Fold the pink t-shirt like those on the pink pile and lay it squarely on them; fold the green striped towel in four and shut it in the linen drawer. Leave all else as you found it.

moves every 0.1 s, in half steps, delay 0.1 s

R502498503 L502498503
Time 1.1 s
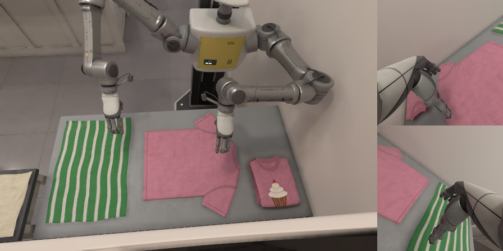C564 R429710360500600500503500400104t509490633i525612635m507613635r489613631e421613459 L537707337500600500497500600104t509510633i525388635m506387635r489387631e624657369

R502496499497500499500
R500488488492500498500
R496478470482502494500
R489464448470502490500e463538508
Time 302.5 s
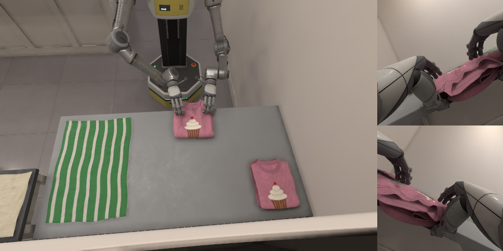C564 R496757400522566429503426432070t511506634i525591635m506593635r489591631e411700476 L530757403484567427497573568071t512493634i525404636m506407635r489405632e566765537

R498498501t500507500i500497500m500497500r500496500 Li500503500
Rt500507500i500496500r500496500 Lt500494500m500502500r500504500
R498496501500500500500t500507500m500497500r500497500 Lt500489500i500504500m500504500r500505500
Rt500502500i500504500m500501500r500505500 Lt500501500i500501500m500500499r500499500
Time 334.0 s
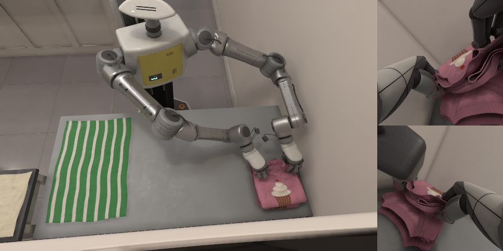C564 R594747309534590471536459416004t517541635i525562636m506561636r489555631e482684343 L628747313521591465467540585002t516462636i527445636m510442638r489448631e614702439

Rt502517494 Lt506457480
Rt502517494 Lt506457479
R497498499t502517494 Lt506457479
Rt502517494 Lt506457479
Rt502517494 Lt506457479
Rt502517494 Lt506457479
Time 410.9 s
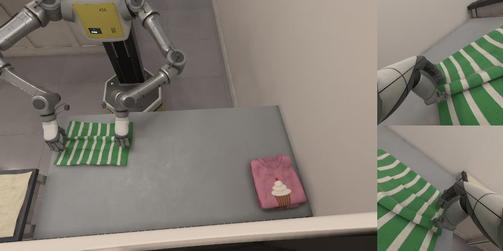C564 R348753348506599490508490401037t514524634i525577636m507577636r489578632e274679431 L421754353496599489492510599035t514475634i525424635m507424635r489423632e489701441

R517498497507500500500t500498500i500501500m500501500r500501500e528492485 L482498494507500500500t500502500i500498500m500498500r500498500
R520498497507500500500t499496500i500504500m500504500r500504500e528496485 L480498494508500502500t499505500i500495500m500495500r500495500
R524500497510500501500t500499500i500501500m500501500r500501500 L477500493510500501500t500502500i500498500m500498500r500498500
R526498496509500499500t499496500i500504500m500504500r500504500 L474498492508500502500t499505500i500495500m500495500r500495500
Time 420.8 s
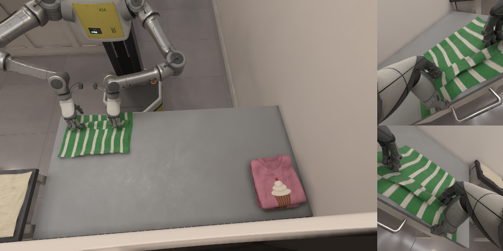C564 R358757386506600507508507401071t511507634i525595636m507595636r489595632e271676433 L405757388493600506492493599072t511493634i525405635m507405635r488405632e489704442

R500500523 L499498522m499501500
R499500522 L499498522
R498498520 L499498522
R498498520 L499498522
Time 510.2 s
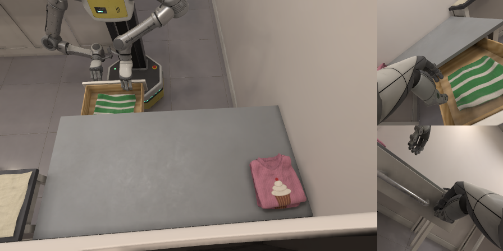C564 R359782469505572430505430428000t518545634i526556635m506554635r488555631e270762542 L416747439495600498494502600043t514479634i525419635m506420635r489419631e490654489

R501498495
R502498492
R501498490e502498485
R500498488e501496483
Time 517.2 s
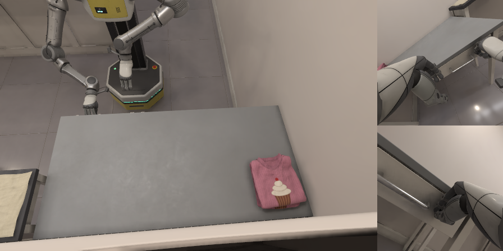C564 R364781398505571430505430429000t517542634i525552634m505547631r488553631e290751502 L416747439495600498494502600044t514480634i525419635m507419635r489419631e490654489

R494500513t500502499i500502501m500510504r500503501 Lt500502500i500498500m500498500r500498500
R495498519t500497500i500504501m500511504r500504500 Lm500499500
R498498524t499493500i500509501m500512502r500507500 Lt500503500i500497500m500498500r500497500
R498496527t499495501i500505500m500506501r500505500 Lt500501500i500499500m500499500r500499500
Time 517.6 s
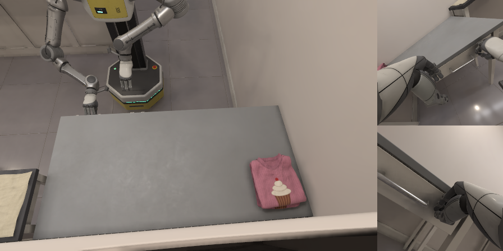C564 R363782401505572430505430429000t517542633i525557636m505558636r488557631e288751502 L416747438495600498494502600048t513481634i525417635m507417635r489416631e490654489

R498498527t499495501i500505500m501505500r500505500 Lt500503500i500497500m500497500r500497500
R498498527i500503499m501503500r500504500 Lt500501500i500499500m500499500r500499500
R498500527t500497500i500504500m501504500r500504500 Lt499503500i500497500m500497500r500497500
R496498528t500499500m500502500 Lt500501500i500499500m500499500r500499500
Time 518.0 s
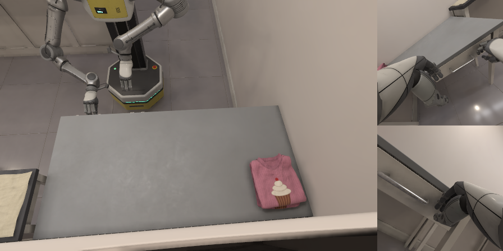C564 R363782406505572430505430428012t516536634i525563635m506565636r488564631e286753505 L416747439495600498494502600053t513483634i525415635m507415635r488414631e490654489

R496496528t499496500i500505500m500504500r500504500e490500506 Lt499504500i500497500m500497500r500497500
R496492528503500501500t500498500i500502500m500502500r500502500 Lt500501500i500499500m500499500r500499500
R496488528505500501500t499496500i500505500m500504500r500505500 Lt499504500i500496500m500496500r500496500
R494484529507500500500t500499500i500502500m501501500r500502500 Lt500501500i500499500m500499500r500499500
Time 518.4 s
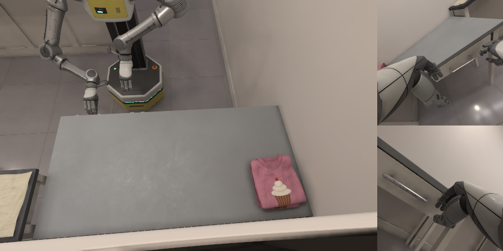C564 R362781412505573431505431428019t516533634i525568636m506568636r488568631e283753508 L416747439495600498494502600058t513486634i525412635m507412635r488412631e490654489

R494480529507500500500t499496500i500504500m500504500r500505500 Lt499504500i500496500m500496500r500496500
R494476529508500502500t500499500i500501500m500501500r500502500 Lt500501500i500499500m500499500r500499500
R493472527510500501500t499496500i500504500m500504500r500504500 Lt499504500i500497500m500497500r500496500
R492470526512500500500t500499500i500501500m500501500r500501500 Lt500501500i500499500m500499500r500499500
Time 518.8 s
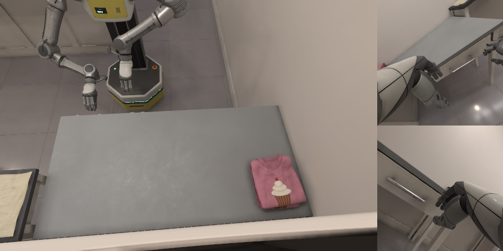C564 R361777418504576436505435424025t515530634i525571636m506571636r488572631e280753510 L416747439495600498494502600064t512489634i525409635m507409635r488408631e490654489

R492470526512500500500t499496500i500504500m500504500r500504500 Lt499503500i500497500m500496500r500497500
R494468525513500502500t500499500i500501500m500501500r500501500e487482489 Li500498500m500498500
R493468523513502502500t499496500i500504500m500504500r500504500e487480487 Lt499504500i500496500m500497500r500497500
R495468522513502502500t500499500i500501500m500501500r500501500 Lt500502500i500498500
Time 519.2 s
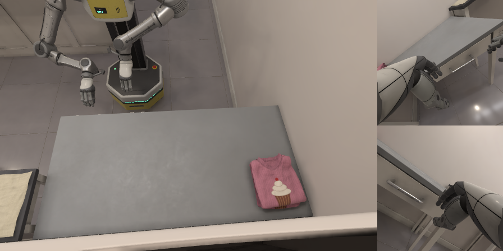C564 R360771423504582443506442418031t515527634i525574636m506574636r488575631e276750509 L416747439495600498494502600070t512492634i525406635m507406635r488405631e490654489

R494472520513500502500t499496500i500504500m500504500r500504500 Lt500503500i500497500m500497500r500497500
R494472518512500500500t500499500i500501500m500501500r500501500 Lm500497500
R494472518512500500500t499496500i500504500m500504500r500504500 Lt500503500i500497500m500497500r500497500
R496470516512500500500t500499500i500501500m500501500r500501500
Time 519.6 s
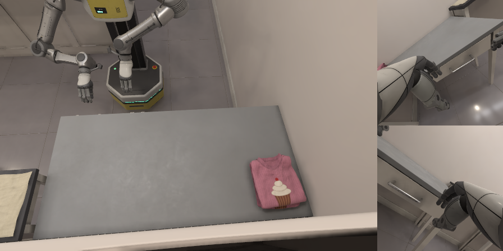C564 R358766427504586450505450414037t514524634i525578636m506578636r488578631e274747508 L416747439495600498494502600076t511495634i525403635m507403635r488402631e490654489

R496470516512500500500t499496500i500504500m500504500r500504500 Lt500503500i500497500m500498500r500497500
R495470515512500500500t500499500i500501500m500501500r501500500 Lm500498500
R494472513513500502500t499496500i500504500m500504500r500503500 Lt500503500i500497500m500497500r500497500
R494470513512500500500t500499500i500501500m500501500r500501500e495476480 Lt500503500m500497500
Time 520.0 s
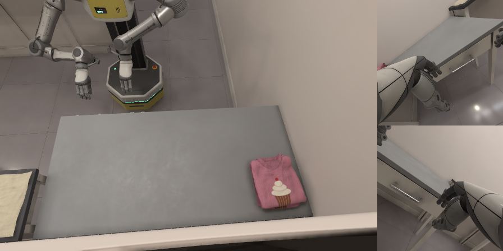C564 R357761430504590457506457410043t514521634i525581636m506581636r489581632e273744506 L416747439495600498494502600082t511498634i525400635m507400635r488399631e490654489

R496470512512500500500t499496500i500504500m500504500r500504500 Li500498500r500498500
R496472512512500500500t500499500i500501500m500501500r500501500 Lt500502500i500498500m500497500r500497500
R495472510512500500500t499496500i500504500m500504500r500504500 Lt500502500i500498500
R496472509512500500500t500499500i500501500m500500499r500501500 Lt500502500i500497500m500497500r500497500
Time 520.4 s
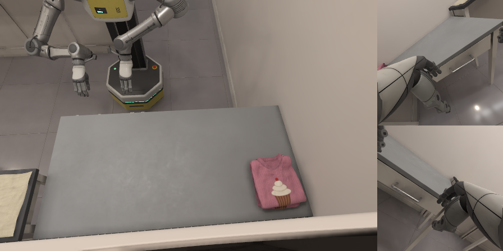C564 R356755432504594465506465407050t513518634i525584636m506584636r489584631e272740502 L416747439495600498494502600088t510501634i525397636m507397635r488396632e490654489

R496474509512500500500t499496500i500504500m500503500r500504500 Lt500502500
R498474508512498500500t500499500i500501500m500501500r500501500 Lt500502500i500498500m500498500r501498500
R497476507512498500500t499496500i500504500m500504500r500504500 Lt500502500i500498500m500498500r501498500
R497478507509500499500t500499500i500501500m500501500r500501500 Lt500502500i500498500m499498500r500498500
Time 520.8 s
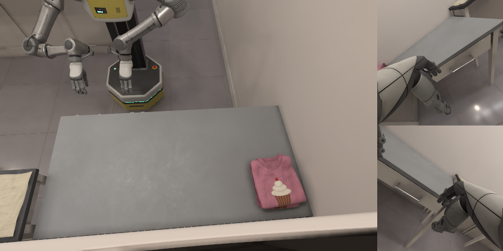C564 R355751434504596473506473404055t513515634i525587636m506587636r489587631e271737499 L416747439495600498494502600094t510504634i525394635m507394635r489393632e490654489

R496478505509500499500t499496500i500504500m500504500r500504500 Lt500502500i500498500m499498500r500498500
R498480504509500499500t499493500i500506500m500507500r500506500
R499486503t498490500i500509500m500510500r500510500 Lm500499500
R500494504t498489500i500510500m500511500r500511500
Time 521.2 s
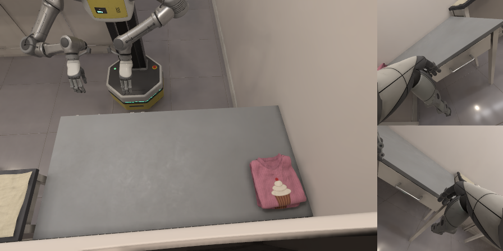C564 R355747435505598479506479402067t512509634i525593636m507593636r488593632e271734497 L416747439495600498494502600099t509506634i525391635m506392635r489391632e490654489

Rt498490500i500510500m500510500r500511500
Rt498490500i500511500m500510500r500510500
hold
hold
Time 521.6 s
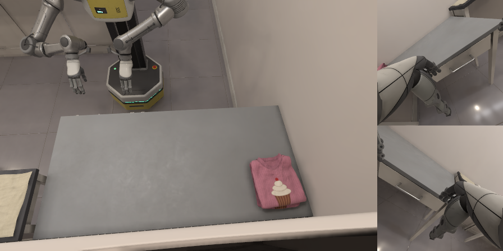C564 R355747435505598479506479402095t509495634i525608636m507606636r488607632e271733497 L416747439495600498494502600099t509506634i525391635m506392635r489391632e490654489

hold
hold
hold
hold
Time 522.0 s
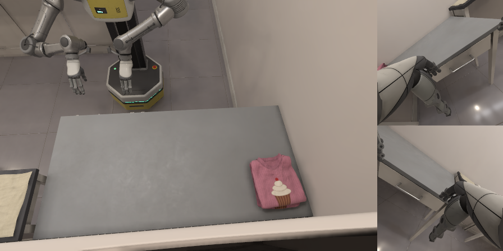C564 R355747435505598479506479402098t509494634i525609636m507608636r488609632e271733497 L416747439495600498494502600099t509506634i525391635m506392635r489391632e490654489

hold
hold
hold
hold
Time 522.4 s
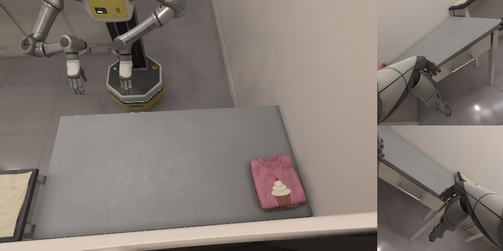C564 R355747435505598479506479402098t509494634i525609636m507608636r488609632e271733497 L416747439495600498494502600099t509506634i525391635m506392635r489391632e490654489

done
